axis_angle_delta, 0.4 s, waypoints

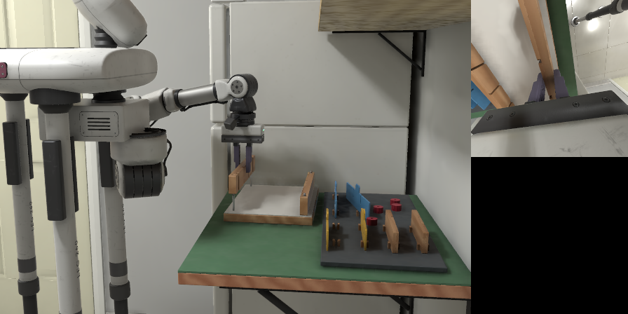R 459 233 990, 0 1 -100, -100 5 1, 18. Base. Camera 654 -1289 1303, -14 97 -18, 99 14 -1

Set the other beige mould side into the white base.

position: 0.0 0.0 -0.6; gripper: 0.0
base: 0.0 0.0 0.0
